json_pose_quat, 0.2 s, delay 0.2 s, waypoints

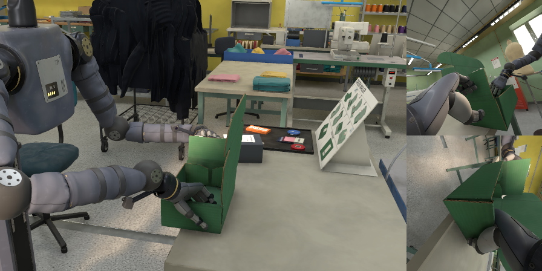R 574 -119 24, 66 -9 -74, 6 100 -7, 7, tips 14 32 124, 21 54 125, 4 54 125, -13 53 122, -28 52 109. L 512 171 91, 8 -89 -44, -40 38 -84, 50, tips 15 -14 124, 21 -79 125, 4 -79 126, -12 -80 122, -28 -82 109. Base. Camera 712 -1015 591, -15 93 -34, 99 17 2
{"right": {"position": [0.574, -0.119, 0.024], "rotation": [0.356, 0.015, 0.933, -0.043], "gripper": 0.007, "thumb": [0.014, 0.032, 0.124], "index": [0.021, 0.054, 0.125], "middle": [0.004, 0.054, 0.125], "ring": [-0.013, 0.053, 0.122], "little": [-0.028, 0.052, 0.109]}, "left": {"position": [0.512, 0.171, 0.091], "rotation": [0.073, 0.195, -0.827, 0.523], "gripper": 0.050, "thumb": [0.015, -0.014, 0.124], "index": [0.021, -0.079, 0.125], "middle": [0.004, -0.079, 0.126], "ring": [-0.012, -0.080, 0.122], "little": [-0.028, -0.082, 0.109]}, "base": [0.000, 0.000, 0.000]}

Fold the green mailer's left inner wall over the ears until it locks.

{"right": {"position": [0.574, -0.120, 0.016], "rotation": [0.363, 0.017, 0.931, -0.041], "gripper": 0.000, "thumb": [0.014, 0.067, 0.108], "index": [0.020, 0.038, 0.118], "middle": [0.005, 0.047, 0.122], "ring": [-0.011, 0.049, 0.120], "little": [-0.026, 0.051, 0.108]}, "left": {"position": [0.523, 0.157, 0.092], "rotation": [0.027, 0.143, -0.856, 0.497], "middle": [0.004, -0.080, 0.126]}}
